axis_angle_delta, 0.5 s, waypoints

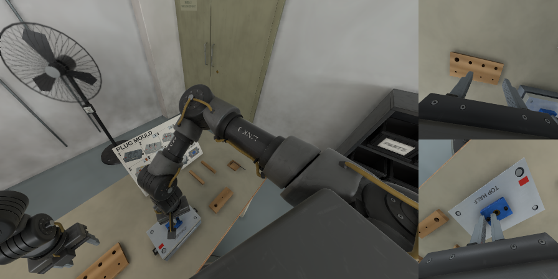R 353 -7 103, 0 0 -100, 2 100 0, 12. L 379 300 147, 0 0 -100, 34 -94 0, 65. Base. Camera 124 -36 733, 65 -33 -69, -45 -89 0

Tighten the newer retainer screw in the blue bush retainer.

right position: 0.0 0.0 0.0; rotation: 0.00 0.00 -1.00 63.3; gripper: 0.0
left position: 0.0 0.0 0.0; rotation: -0.11 -0.99 0.06 0.1
